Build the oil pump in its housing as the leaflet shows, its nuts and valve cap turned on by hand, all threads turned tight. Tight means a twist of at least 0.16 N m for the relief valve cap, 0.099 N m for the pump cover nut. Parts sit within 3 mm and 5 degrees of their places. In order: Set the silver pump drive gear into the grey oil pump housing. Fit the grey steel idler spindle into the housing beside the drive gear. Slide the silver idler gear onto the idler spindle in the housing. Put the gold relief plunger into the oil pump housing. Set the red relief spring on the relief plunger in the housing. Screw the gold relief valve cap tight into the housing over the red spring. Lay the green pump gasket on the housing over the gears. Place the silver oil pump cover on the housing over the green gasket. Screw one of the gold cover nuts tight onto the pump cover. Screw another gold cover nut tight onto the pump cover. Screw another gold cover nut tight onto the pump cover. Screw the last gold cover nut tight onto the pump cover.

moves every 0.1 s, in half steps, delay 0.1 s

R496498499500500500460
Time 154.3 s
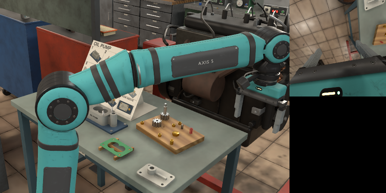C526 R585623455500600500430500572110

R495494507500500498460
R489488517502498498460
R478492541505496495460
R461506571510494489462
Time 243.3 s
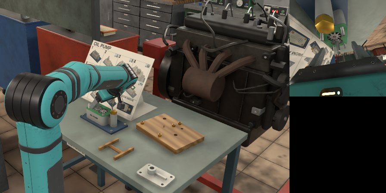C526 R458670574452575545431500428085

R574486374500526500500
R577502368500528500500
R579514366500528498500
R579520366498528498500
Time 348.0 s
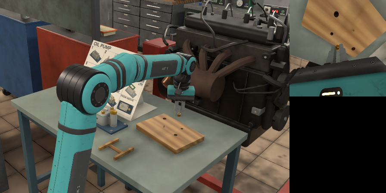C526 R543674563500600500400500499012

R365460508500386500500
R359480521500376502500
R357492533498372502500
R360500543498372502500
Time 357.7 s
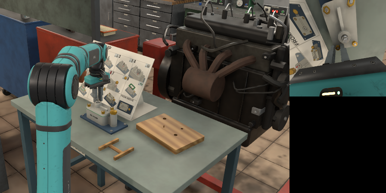C526 R454675589500600500438500422017

R500498498500358500500
R500498498500360500500
R500498498498360500500
R500496498498380500500
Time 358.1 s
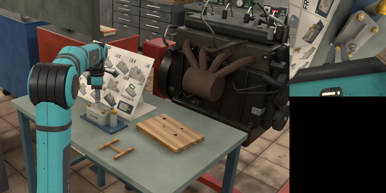C526 R454675589500600501516501401017

R500496498500424500500
R498496498500466500483
hold
hold
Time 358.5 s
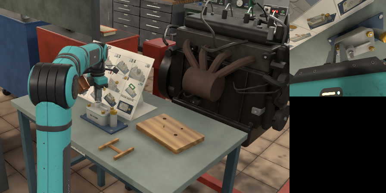C526 R454675589500600500557500418013

hold
R500498498500522500500
R500498498500564500500
R500498498500606500500
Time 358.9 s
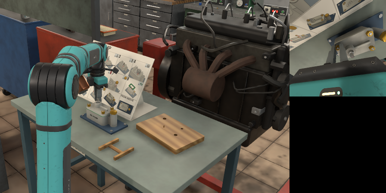C526 R454675589500600500552500415012

R498498498500632500500
R498498498502638500500
R498498498502640500500
R498498498502640500500
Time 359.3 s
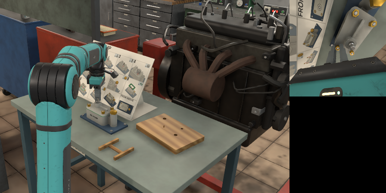C526 R454675589500600499480500402012

R498498498502640502500
R500498498502640500500
R500498498502640500500
R500498498502642500500
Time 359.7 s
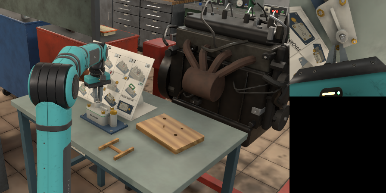C526 R454675589500600499414500448012

R500498500502642500500
R500498500502642500500
R500498500502640500500
R500498500500640500500
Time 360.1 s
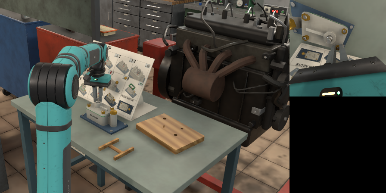C526 R453675589499600500404500529012

R500498500500640498500
R500498498500640498500
R500498498500640498500
R500498498500640500500
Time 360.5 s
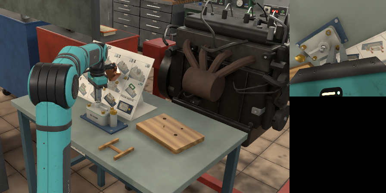C526 R453675589500600500456500590012

R502498498500640500500
R502498498500640500500
R502498498500640500500
R500498498500642500500
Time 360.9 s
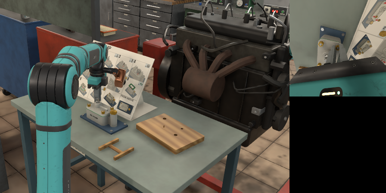C526 R453675589500600500537500593012

R500498498500642500500
R501498496500640500500
R501498496500626500500
R501498496500586500500
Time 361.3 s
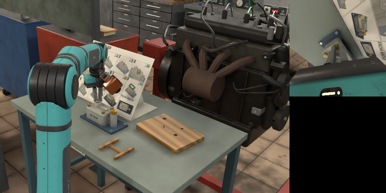C526 R453675589500600501593500536012

hold
hold
hold
hold
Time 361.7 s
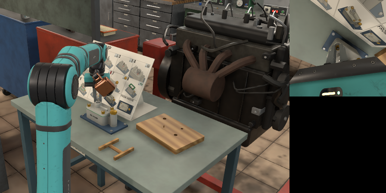C526 R453675589500600501600500508012

R501498496500500502510
R501498496500500502505
hold
hold
R500496498500484500500
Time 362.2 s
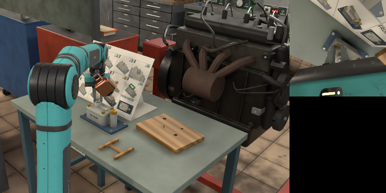C526 R454675589500600500600500508017

R500496498500444498500
R500496498500400498500
R498496498500372498500
R498496498500362500500
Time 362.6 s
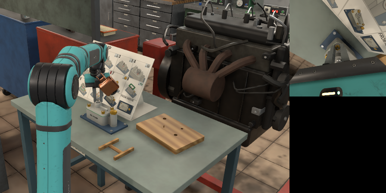C526 R454675589500600500594500534017

R500496498500360500500
R500498498500358500500
R501498496500358498500
R501498496502360498500
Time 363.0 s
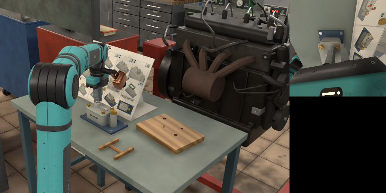C526 R454675589500600500540501592017

R501496496502360500500
R500496498502360500500
R500496498500360500500
R498496498500360500500
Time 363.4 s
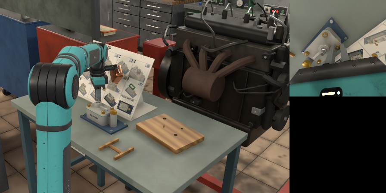C526 R454675589500600500459500591017

R498496498500360500500
R500498498502358500500
R500498498502358500500
R501498496500360500500
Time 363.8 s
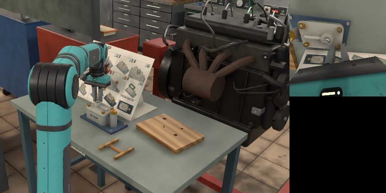C526 R453675589500600500405500531017

R501496496500360500500
R500496498500360500500
R500496498500360500500
R500496498500360500500
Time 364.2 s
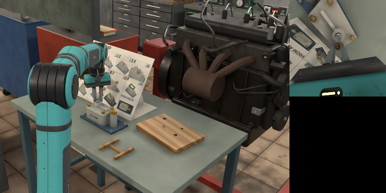C526 R454675589500600500413500451017

R500498498500360500500
R501498496500358500500
R501498496500358500500
R498496498500358500500
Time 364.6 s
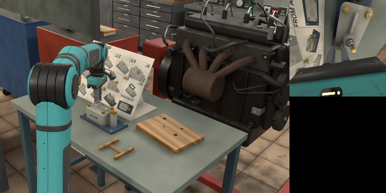C526 R454675589500600500478500403017

R498496498500368500500
R500496498498406500500
R500498498498450498483
hold
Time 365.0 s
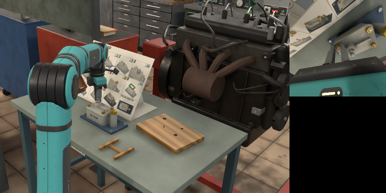C526 R453675589499600500552501414017

R498498498500498500500
hold
R498498498500508500500
R500498498500546500500
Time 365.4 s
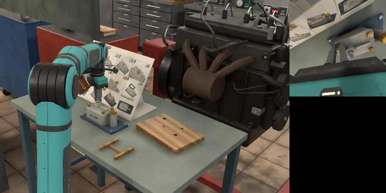C526 R454675589500600500558500418012

R500498498500590500500
R500498498502626500500
R498498498502638500500
R498498498502640500500
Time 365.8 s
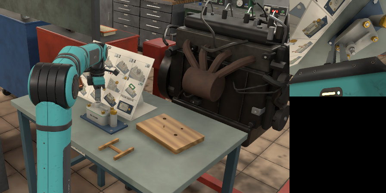C526 R454675589500600499520499402012

R498498498502640502500
R498498498502640502500
R500498498502640500500
R500498498502640500500
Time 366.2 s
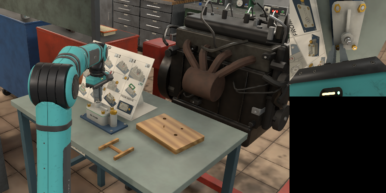C526 R454675589500600499441500419012

R500498498502642500500
R500498500502642500500
R500498500502642500500
R500498500500640500500
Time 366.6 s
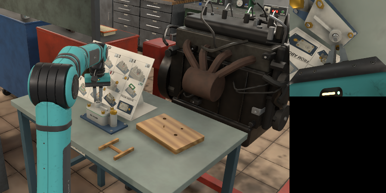C526 R454675589500600500401500489012

R500498500500640500500
R500498500500640500500
R500498498502640498500
R500498498500640498500
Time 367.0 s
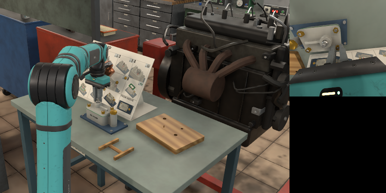C526 R453675589499600499425500566012

R502498498500640498500
R502498498500640500500
R502498498500642500500
R502498498500642500500
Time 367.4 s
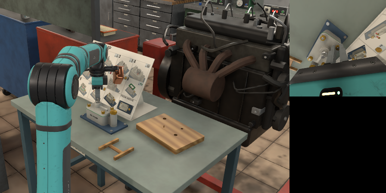C526 R453675589499600500498500600012

R500498498500642500500
R500498498500640500500
R500498498498640500500
R501498496498636500500
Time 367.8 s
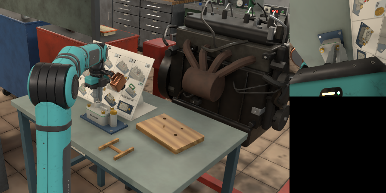C526 R453675589500600501573500569012

R501498496500604500500
R501498496500558500500
hold
hold
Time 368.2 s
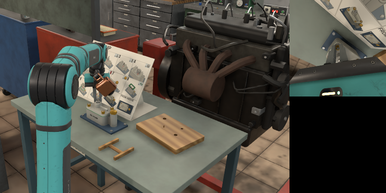C526 R453675589500600500599500511012

hold
R501498496500500500510
R501498496500500500505
R500496498500498500500
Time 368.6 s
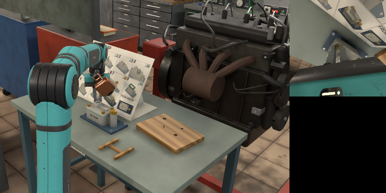C526 R454675589500600500600500509022

R500496498500464500500
R500496498500422500500
R500496498500386500500
R498496498500372500500
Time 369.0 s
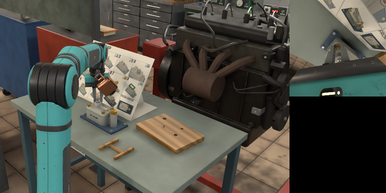C526 R454675589500600500597500526017

R498498498500368500500
R499498496500366500500
R501498496502366498500
R501496496502366498500
